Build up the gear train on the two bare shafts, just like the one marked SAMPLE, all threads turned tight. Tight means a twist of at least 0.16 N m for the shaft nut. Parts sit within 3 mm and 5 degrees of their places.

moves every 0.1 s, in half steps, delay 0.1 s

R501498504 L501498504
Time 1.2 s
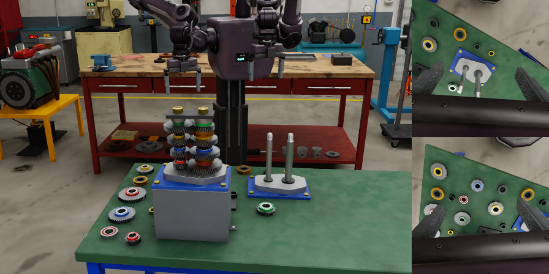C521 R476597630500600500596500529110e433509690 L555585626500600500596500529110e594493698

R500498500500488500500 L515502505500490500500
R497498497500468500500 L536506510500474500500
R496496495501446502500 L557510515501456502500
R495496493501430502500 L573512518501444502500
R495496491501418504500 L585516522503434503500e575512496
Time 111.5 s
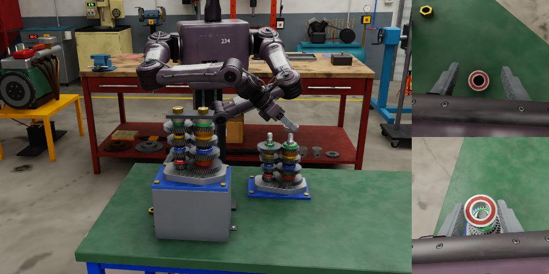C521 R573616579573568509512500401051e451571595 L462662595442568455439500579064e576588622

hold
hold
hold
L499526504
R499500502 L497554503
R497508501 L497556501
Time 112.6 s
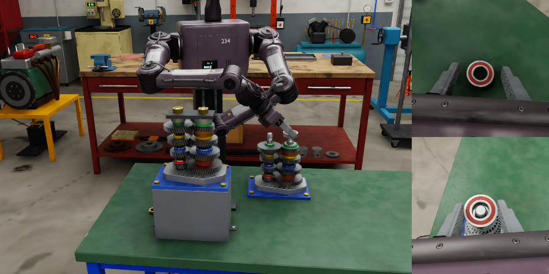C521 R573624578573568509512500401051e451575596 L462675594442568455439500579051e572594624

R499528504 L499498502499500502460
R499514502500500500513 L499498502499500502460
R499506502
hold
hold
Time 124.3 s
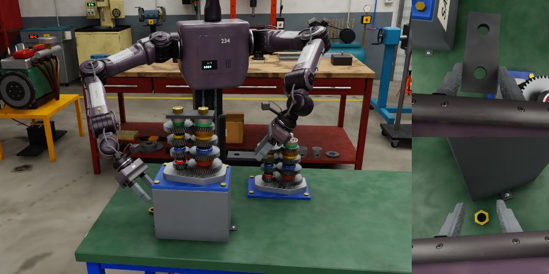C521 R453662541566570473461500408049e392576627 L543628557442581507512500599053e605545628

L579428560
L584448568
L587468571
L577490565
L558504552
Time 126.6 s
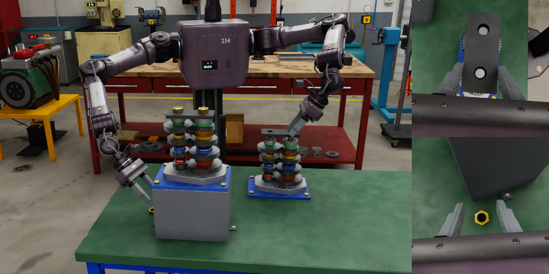C521 R453662541565571473461500408049e392576627 L570623578442581507512500599053e623541648

L501518503
L499512502500500500512
L499504504
hold
hold
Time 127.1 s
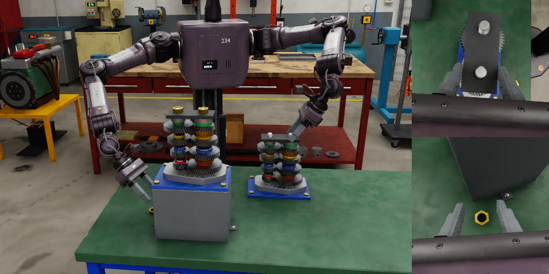C521 R453662541565570473461500408049e392576627 L570626578442581507512500599065e623542647

hold
hold
L501498503500498500500
L505488504499484496500
L509478505499468491500
L514472509500454489500
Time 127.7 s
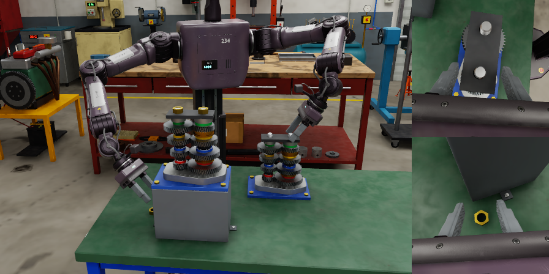C521 R453662541566570473461500408049e392576627 L571624578444583500499500600065e626543652

L519474513502444488500
L524482515505438487500
L526492518505438487500
L524504523507440487500
L522512527508438488484
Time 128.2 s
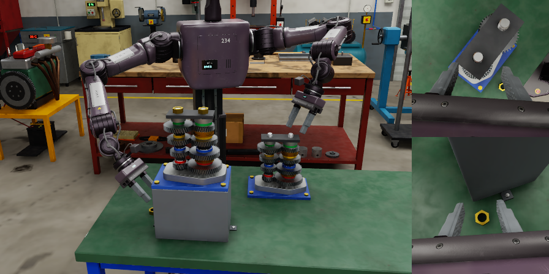C521 R453662541566570473461500408049e392576627 L577621583462589476446500584065e634546667

L524522529510438489500e504502514
L522528533510440491500e500498506
L522536535512440491500
L519542536513438492500
L515550537515438495500
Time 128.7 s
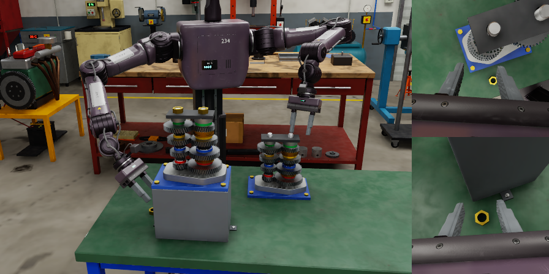C521 R453661541565570473461500408049e392576627 L583630591488595471408500539049e635547670

L512554538514438496500
L508558537513438498500
L504560535515438499500
L499560534516438502500
L493558532514440503500e479512450
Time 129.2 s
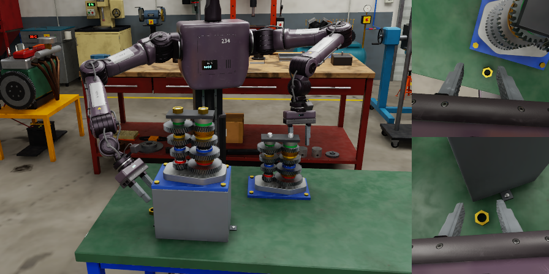C521 R453662541565571473461500408049e392576627 L584646600503598482402500481049e632551660

L488556528513440505500
L484552526513438507500
L481548525512438508500
L479542522511440510500
L480534521509448510500
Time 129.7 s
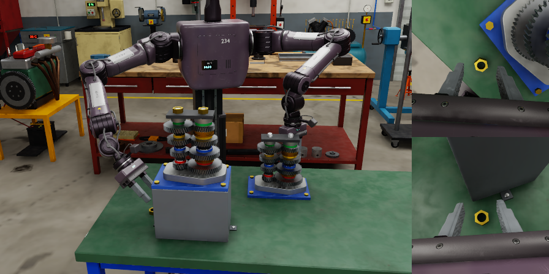C521 R453662541565571473461500408049e392576627 L580659606504600495425500434049e628555653

L486524516506462506500
L490512509503480503500
hold
hold
hold
hold
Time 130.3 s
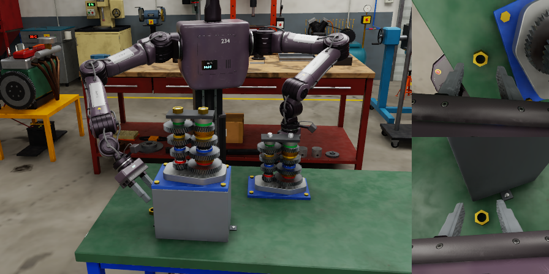C521 R453662541566570473461500408049e392576627 L577664609500600500443500418049e627559651

hold
L502500501
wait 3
L501526503e493508489
L501552503e491518484
L501556503e487526483
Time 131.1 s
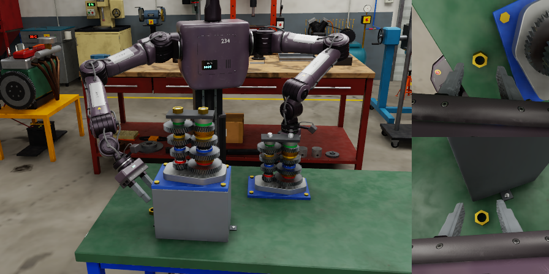C521 R453661541566570473461500408049e392576627 L577668609500600500442500418049e626561649

L499544502498500499460e490518486
L499526502498498499460e493514491
L501512503500498500460e499508497
L501504503499500502500e497502497
L501502503500500500460e499502497
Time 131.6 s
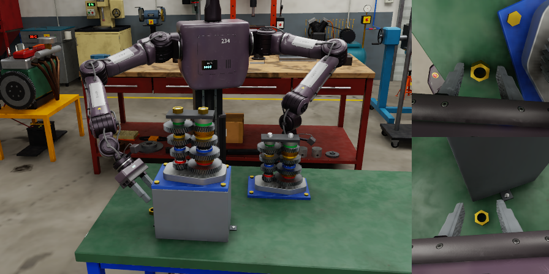C521 R453662541566570473461500408049e392576627 L577677609500600500443500418038e625565647

L501498503500500500469e499500497
hold
hold
L499494502500498500500
L500470506500486500500
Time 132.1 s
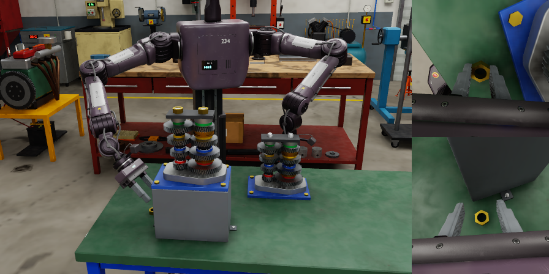C521 R453662541566570473461500408049e392576627 L577677609500600500443500418026e625564647

L500438513500470500500
L500412513500454500500
L496396505500444500500
Re505502493 L493392495500440500500e506460508
L489396483502438501500e496448494
